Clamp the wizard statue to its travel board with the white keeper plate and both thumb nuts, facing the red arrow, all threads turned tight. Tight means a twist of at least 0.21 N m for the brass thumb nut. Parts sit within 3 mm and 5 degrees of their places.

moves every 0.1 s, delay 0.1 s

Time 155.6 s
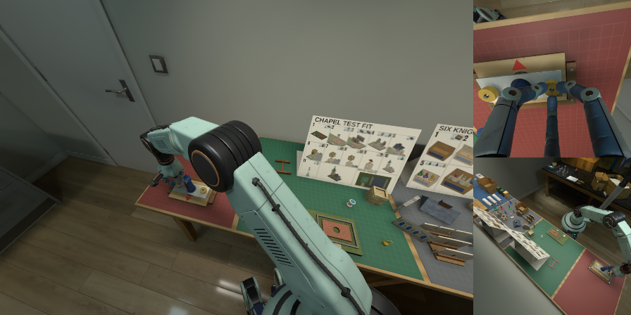C548 R435650348500600501445499584017t500483646i515508647m486509646e497553298

R500504499499559500500i499501500
R500502499500552500500m499499501
R500499499500511500500i499502500
R500497499500466500500m499498501
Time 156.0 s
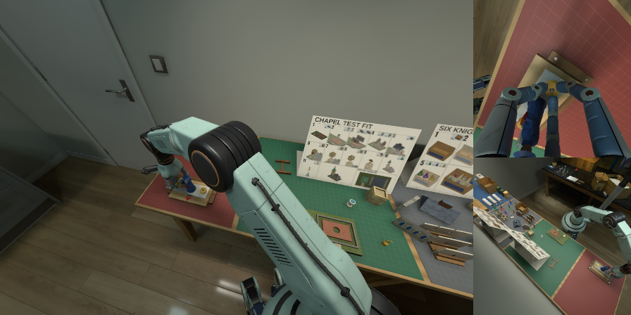C548 R435650348500600500526500597018t500483646i515507647m486510646e497553297

R500497500500446500500
R500498500499441500500i500499500
R500501500499442500500
R500504501500450500500m500500499
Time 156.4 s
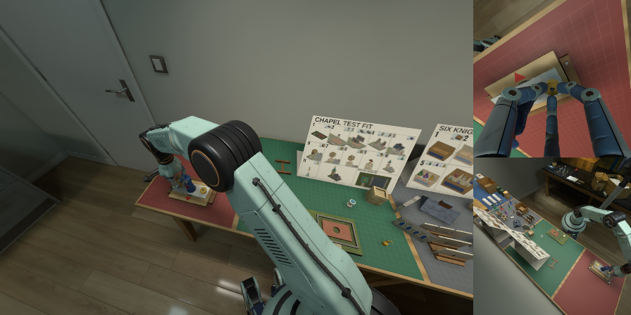C548 R435649348500600500459500591018t500483646i514509647m485508647e497553297

R500506500500491500500
R499507500500535500500m500502500
R499507499500555500500m500502501
R500506499500560500500
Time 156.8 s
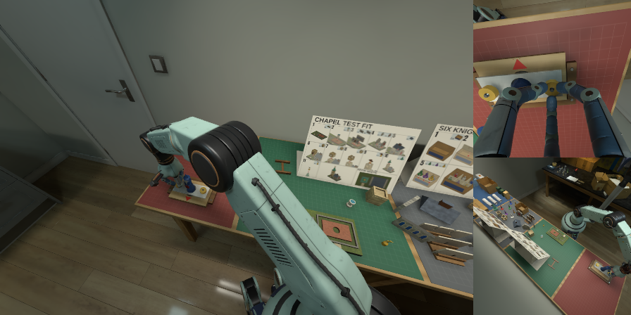C548 R434650349500600500444500583016t500483646i514508647m487508645e496553298

R500504499499560500500i500501500
R499502499499552500500m498501503
R499500499499511500500m497501503
R500498499499466500500
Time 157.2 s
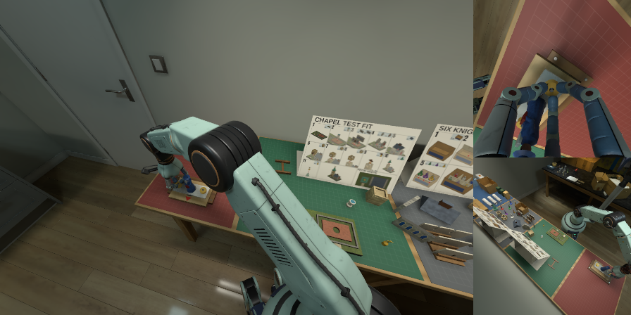C548 R435650348500600500525500597017t500483646i514508647m487510646e497553297

R500498499500446500500m497499502
R500499500500446500500
R500500500500466500500m500499499
R500500500500488500500m501499498
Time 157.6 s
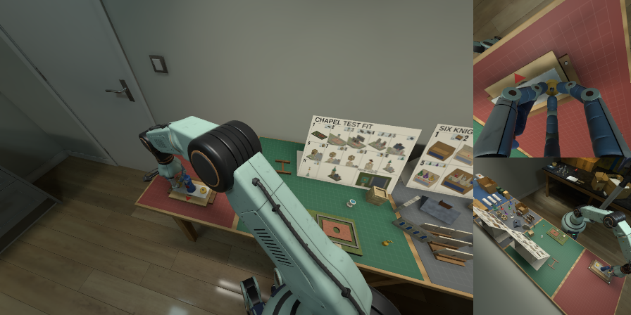C548 R435649348500600500461500592019t500483646i514509647m484509648e497553297

hold
hold
R500502500499476500500
R500504500499459500500
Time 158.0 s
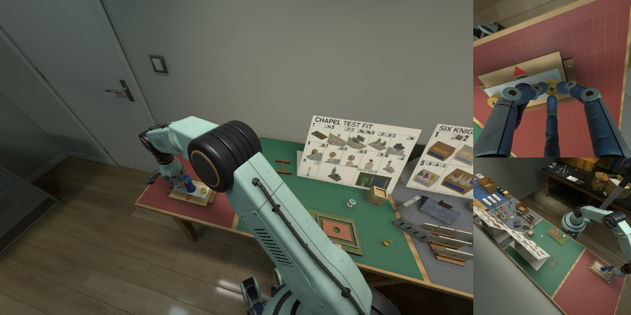C548 R435649348500600500452500588018t500483646i514509647m485508646e497553297

R501506500500492500500
R500507500500535500500
R500507499500556500500m499501501
R500506499500559500500m498501502
